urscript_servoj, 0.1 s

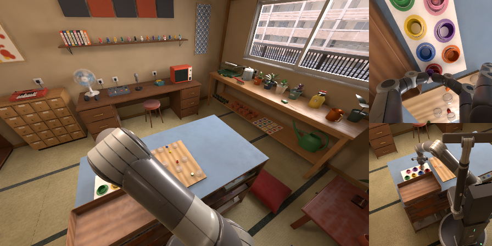R joints -54 44 -27 92 6 55 19, 569 335 111, 6 -2 -100, 97 -23 7, 5, tips 0 -16 158, 30 120 161, 0 12 160, -30 118 163. Torso joints 791. Base. Camera 24 136 854, 77 -20 -61, -25 -97 0
servoj([-0.9392, 0.7606, -0.4663, 1.6081, 0.1089, 0.9557, 0.3286])
rq_move(247)
set_thumb([0.000, -0.016, 0.158])
set_index([0.030, 0.120, 0.161])
set_middle([0.000, 0.012, 0.160])
set_ring([-0.030, 0.118, 0.163])
set_torso([0.791])
set_base([0.000, 0.000, 0.0000])

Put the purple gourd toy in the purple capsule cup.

servoj([-0.9330, 0.8727, -0.4691, 1.4086, 0.0957, 1.0548, 0.3986])
rq_move(251)
set_thumb([0.000, -0.015, 0.157])
set_index([0.030, 0.122, 0.159])
set_middle([0.000, 0.011, 0.160])
set_ring([-0.030, 0.123, 0.159])
